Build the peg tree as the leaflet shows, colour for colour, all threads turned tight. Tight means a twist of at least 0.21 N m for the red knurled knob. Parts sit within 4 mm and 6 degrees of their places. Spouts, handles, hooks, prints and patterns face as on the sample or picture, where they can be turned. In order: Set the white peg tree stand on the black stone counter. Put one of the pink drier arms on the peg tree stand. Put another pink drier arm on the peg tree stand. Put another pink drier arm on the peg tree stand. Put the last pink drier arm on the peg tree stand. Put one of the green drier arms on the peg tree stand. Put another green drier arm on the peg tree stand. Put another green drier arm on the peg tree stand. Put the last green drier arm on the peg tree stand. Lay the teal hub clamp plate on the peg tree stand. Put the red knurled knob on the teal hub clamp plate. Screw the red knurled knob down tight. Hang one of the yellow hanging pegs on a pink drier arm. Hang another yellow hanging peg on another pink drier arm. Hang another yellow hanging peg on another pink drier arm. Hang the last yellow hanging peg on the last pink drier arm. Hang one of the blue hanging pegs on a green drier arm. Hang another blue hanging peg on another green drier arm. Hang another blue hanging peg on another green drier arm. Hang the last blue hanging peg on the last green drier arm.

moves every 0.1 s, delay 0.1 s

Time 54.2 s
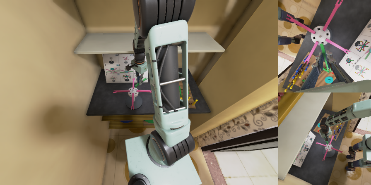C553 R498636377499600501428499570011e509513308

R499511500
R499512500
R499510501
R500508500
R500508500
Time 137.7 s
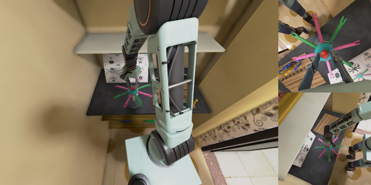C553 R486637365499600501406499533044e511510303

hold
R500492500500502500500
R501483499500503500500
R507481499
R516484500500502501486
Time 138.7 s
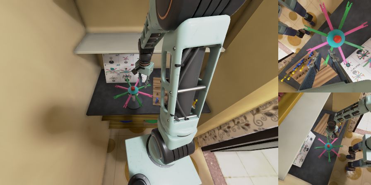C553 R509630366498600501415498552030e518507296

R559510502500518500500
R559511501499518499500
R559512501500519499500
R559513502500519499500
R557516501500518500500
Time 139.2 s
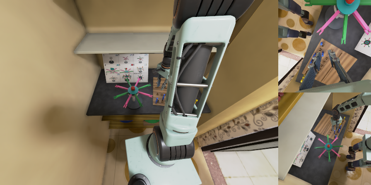C553 R541636367498600501438498578030e525508301

R555520501500517500500
R552524502500517499500
R544530502500514499500
R532533501501510499500
R518529501501505499500
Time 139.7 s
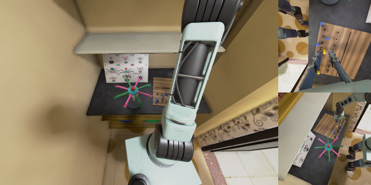C553 R568650369498600501464498593030e535516315

R506522500500502499500
R500512500
hold
hold
hold
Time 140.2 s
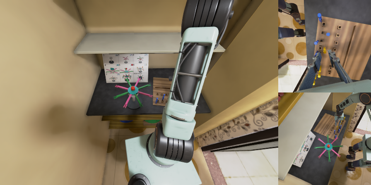C553 R571658369499600501467498594030e539521322

R501507501500495500500
R501515501500491500500
R501516501500493500500
R500512500
R500507500
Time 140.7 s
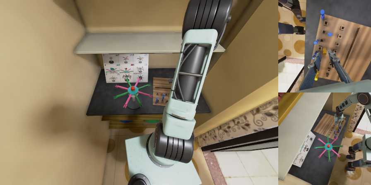C553 R572663369499600501459499591030e541523324

R500504500
hold
hold
R500500500500500500479
hold
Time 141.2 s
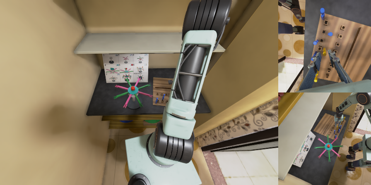C553 R572664369499600501459498591028e542525325

hold
hold
hold
hold
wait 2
R499489500
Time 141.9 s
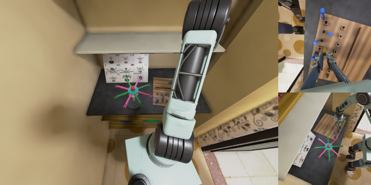C553 R572664369499600501459498591012e542525325

R499477500
R499466500
R497460500
R487458502499500500500
R476461504498501500500
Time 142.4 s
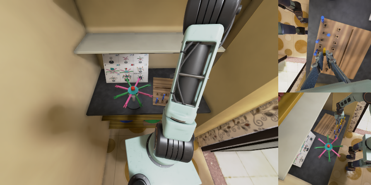C553 R570649369499600502459498591012e538518318

R465467506
R460473506498500500500
R456477507498500500500
R454481507498499500500
R453484506498495500500
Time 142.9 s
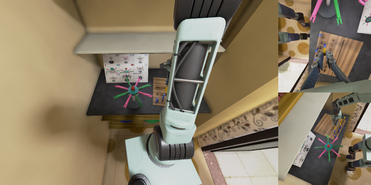C553 R548632372500600498459502591012e526510306

R452484504498491500500
R453485499498487501500
R454486495499483501500
R455487489499481501500
R456488485499482502500
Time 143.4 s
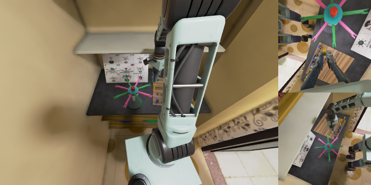C553 R525624371501600496439504579012e520508301

R457490480499481502500
R459491476500481502500
R461491472500481502500
R463492470500482502500
R465494468500482502500
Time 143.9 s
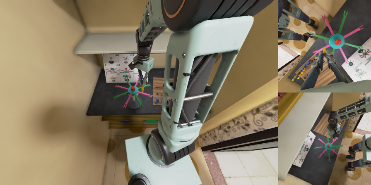C553 R502619358500600496415502553012e519504289

R466494466501483501500
R466496464501488501500
R467498463501494501500
R467502464501498501500
R467506465501500501500
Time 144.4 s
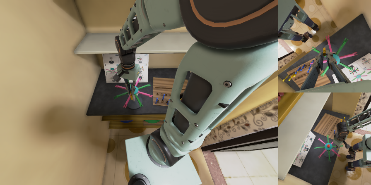C553 R482617336500600500406500533012e522501274

R471515469
R476525475500500501500
R486536486501500501500
R495541495
R499537499
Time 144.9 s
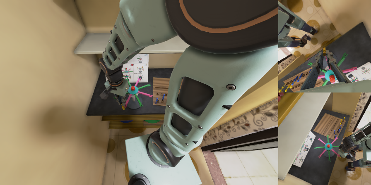C553 R472630326499600501406499533012e519502276

R500527500
R501514500
hold
hold
hold
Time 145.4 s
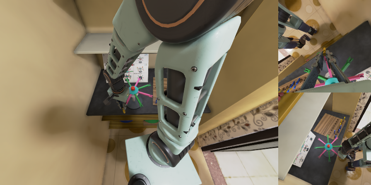C553 R472640325499600501406498533012e513504283

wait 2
R501501503500501500500
R502502506500502499500
R503502509
R504501511
R504500511
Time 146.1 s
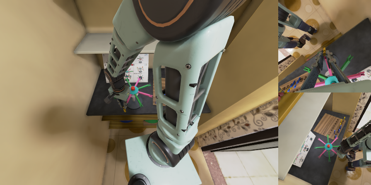C553 R473640328500600501406499535012e512504285

R504501510
R502502506
R501503503
R501504501
R500504500
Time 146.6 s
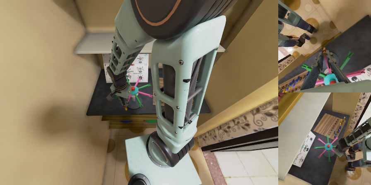C553 R474641332499600501406499535012e511505287

hold
hold
hold
R500500500499500500512
hold
R500500500500500500500
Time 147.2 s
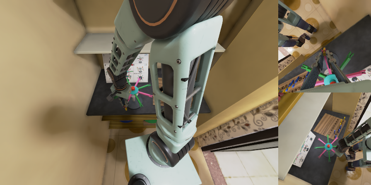C553 R474642332499600501406499535015e511505288

hold
hold
hold
R501492501
R504484502500501499505
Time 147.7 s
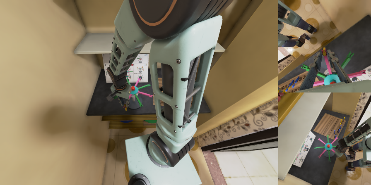C553 R474642332499600501406499535025e511505288

R513484507500505499500
R523490513499511498500
R532495519499519495500
R536498522499526493500
R538500523499529492500
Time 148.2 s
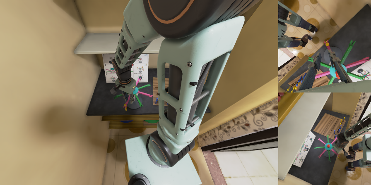C553 R484636337503600499414503550030e514504286

R539501523500529491500
R539502522502529490500
R540503521503530490500
R541503520503530490500
R541502519504528490500
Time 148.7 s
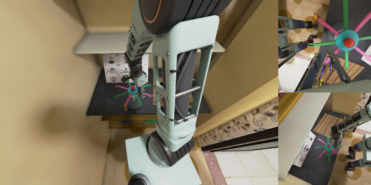C553 R505637350517598494455513588030e512507295

R542502516505528489500
R543502514506529489500
R543503512507529489500
R544503510507527489500
R548502508506521491500
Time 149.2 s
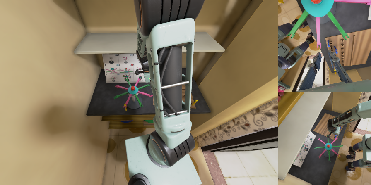C553 R528638359531595489511508599030e509511304

R554502507505515493500
R558503505503508496500
R559503503
R560505501
R559507500
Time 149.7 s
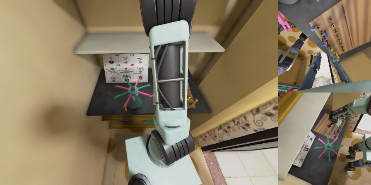C553 R557640362537592487535500594030e513514312

R556511500
R549515501
R533521501
R517526501
R505527500
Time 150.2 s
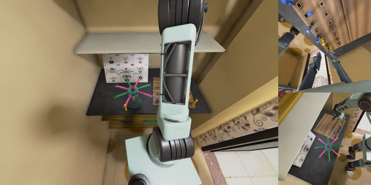C553 R584647363537592487535500594030e524520322

R501523500
R499512500
R499504500e502502502
Re502499499
hold
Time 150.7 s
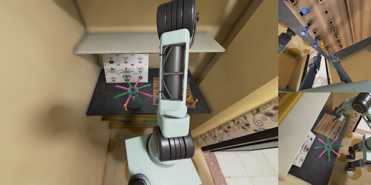C553 R586657363537592487535499594030e525525328

R500501500
R499505499
R499510498500499500500
R499512499
R500513500
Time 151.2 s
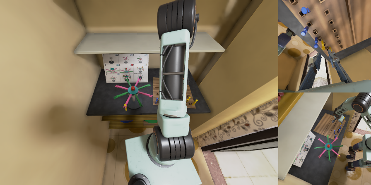C553 R586659363537592487534499594030e525526329

R500510500
R500508500
R500505500
R500504500
hold
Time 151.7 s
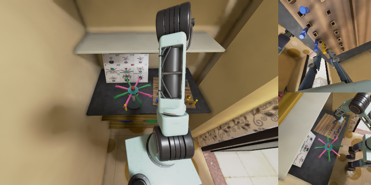C553 R585664363537592487534499594030e525529332

hold
R500500500500500500479
hold
hold
hold
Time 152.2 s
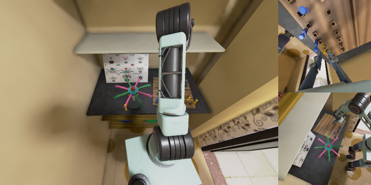C553 R585664363537592488534499594013e525530332

hold
hold
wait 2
R500489500
R500478500
R499469500
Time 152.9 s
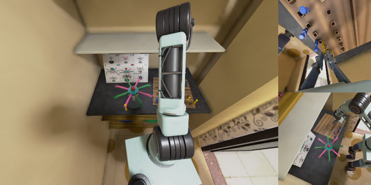C553 R585663362537592488534499594012e524528331

R496465502499499500500
R485465509499494502500
R473468516499489503500
R463474523499481504500
R456477527499474506500
